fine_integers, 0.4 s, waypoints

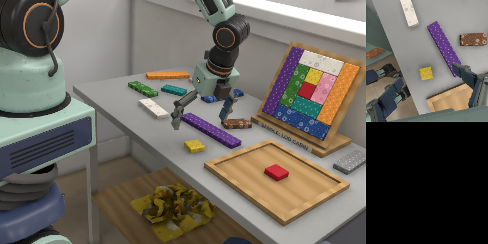R 455 -98 79, 13 29 -95, 92 -39 0, 137. Base. Camera -297 -595 521, 72 53 -44, 62 -78 8
45510,-9761,7873,-24536,-16219,-3978,13712,0,0,0

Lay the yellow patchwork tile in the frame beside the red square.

44412,-9992,4821,-24798,-15871,-4018,7628,0,0,0
